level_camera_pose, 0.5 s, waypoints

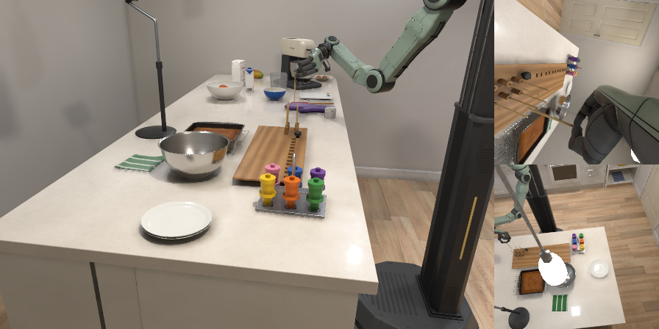R 216 297 1795, -90 43 -9, 10 1 -99, 0, tips 22 46 129, 25 64 131, 8 53 77, -14 51 68. Base. Camera 588, 0 38 92, 100 0 0
R554574699410543491510501401000t500500500i500500500m500500500r500500500 B500500500

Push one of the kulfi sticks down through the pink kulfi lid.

R545564676411542484518500402000t503518490i504483488
